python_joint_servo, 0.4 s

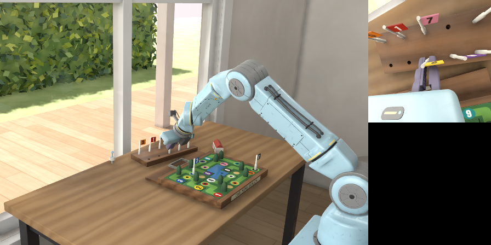R joints -6 51 -24 84 49 22 133, 757 -108 830, 57 -10 -82, -18 -98 0, 6. Torso joints 423. Base. Camera -131 1047 1407, 56 -77 -31, -80 -60 5
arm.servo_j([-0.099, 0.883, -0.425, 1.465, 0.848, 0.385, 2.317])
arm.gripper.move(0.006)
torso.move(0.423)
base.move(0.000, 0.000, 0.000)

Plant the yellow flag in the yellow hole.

arm.servo_j([-0.199, 0.713, -0.472, 1.642, 0.817, 0.376, 2.311])
arm.gripper.move(0.005)
